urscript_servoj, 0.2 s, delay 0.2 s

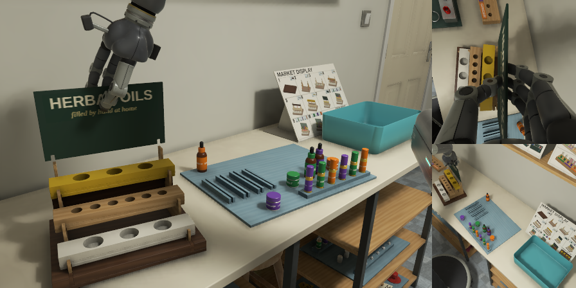R joints 15 34 15 88 -3 40 22, 775 2 305, 41 18 -89, 69 -70 18, 0, tips 0 -13 175, 30 9 177, 0 8 177, -30 7 177. Torso joints 818. Base. Camera 297 629 475, 32 -89 -34, -94 -34 0
servoj([0.2623, 0.5992, 0.2531, 1.5364, -0.0452, 0.7054, 0.3919])
rq_move(255)
set_thumb([0.000, -0.013, 0.175])
set_index([0.030, 0.009, 0.177])
set_middle([0.000, 0.008, 0.177])
set_ring([-0.030, 0.007, 0.177])
set_torso([0.818])
set_base([0.000, 0.000, 0.0000])

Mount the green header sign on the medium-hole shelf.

servoj([0.2514, 0.6042, 0.2394, 1.5253, -0.0453, 0.7214, 0.4205])
set_thumb([0.000, 0.011, 0.163])
set_index([0.030, -0.005, 0.171])
set_middle([0.000, -0.005, 0.171])
set_ring([-0.030, -0.006, 0.171])
set_base([0.000, 0.000, -0.0002])
